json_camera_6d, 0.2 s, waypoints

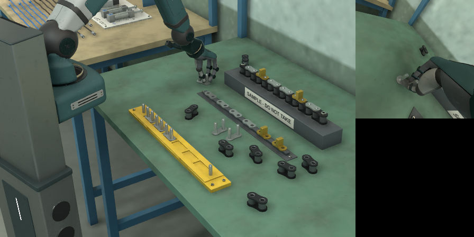R 102 -144 2095, 5 86 50, 75 -36 55, 3, tips 15 37 124, 21 55 125, 4 54 125. Base. Camera 950, -5 -86 -50
{"arm": {"position": [0.102, -0.144, 2.095], "rotation": [-0.657, -0.349, 0.668, 0.752, -0.362, 0.550], "gripper": 0.003, "thumb": [0.015, 0.037, 0.124], "index": [0.021, 0.055, 0.125], "middle": [0.004, 0.054, 0.125]}, "base": [0.000, 0.000, 0.000]}

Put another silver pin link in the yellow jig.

{"arm": {"position": [0.102, -0.148, 2.092], "rotation": [-0.657, -0.350, 0.668, 0.752, -0.362, 0.550], "gripper": 0.000, "thumb": [0.015, 0.041, 0.123], "index": [0.021, 0.051, 0.125], "middle": [0.004, 0.053, 0.125]}, "base": [0.000, 0.000, 0.000]}
